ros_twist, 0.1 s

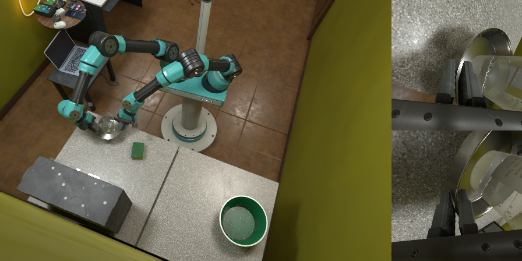R 629 -430 65, 0 58 -81, -28 78 56, 9. L 581 -296 66, 61 -30 -73, 27 -79 55, 9. Camera 1168 176 1408, -46 -4 -89, -25 96 8

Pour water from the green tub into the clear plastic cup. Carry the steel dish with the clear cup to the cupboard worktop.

right_twist: {linear: {x: 0.002, y: 0.010, z: 0.044}, angular: {x: 0.00, y: 0.00, z: 0.00}}
right_gripper: {position: 0.000}
left_twist: {linear: {x: -0.001, y: 0.004, z: 0.045}, angular: {x: 0.00, y: 0.00, z: 0.00}}
left_gripper: {position: 0.000}
